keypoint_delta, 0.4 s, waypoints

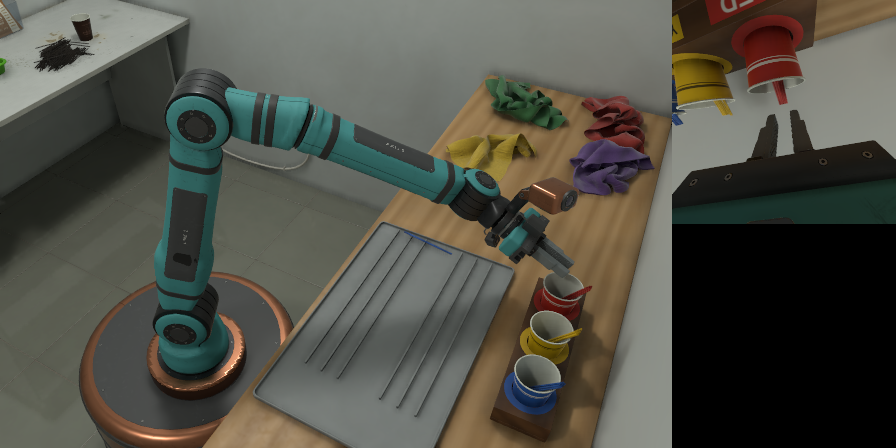R 445 825 791, 76 37 -53, 57 0 82, 19. Camera 977, 0 67 74, 100 0 0

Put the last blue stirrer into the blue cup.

R465465521477569538471569542
